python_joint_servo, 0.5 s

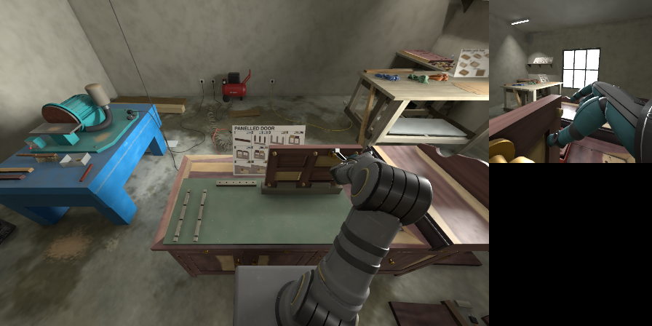R joints 34 29 9 108 40 -44 16, 560 -325 311, 77 -30 -56, -4 -90 42, 50, tips 14 -5 104, 13 80 105, 5 36 62. Torso joints 581. Base. Head 0 45. Camera 21 158 806, 71 0 -71, 0 -100 0
arm.servo_j([0.597, 0.507, 0.150, 1.880, 0.702, -0.763, 0.277])
arm.gripper.move(0.050)
arm.move_thumb(0.014, -0.005, 0.104)
arm.move_index(0.013, 0.080, 0.105)
arm.move_middle(0.005, 0.036, 0.062)
torso.move(0.581)
base.move(0.000, 0.000, 0.000)
head.move(0.001, 0.786)

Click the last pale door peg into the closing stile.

arm.servo_j([0.865, 0.262, 0.157, 2.067, 0.014, -0.476, 0.575])
arm.gripper.move(0.047)
arm.move_thumb(0.013, -0.001, 0.104)
arm.move_middle(0.005, 0.037, 0.062)
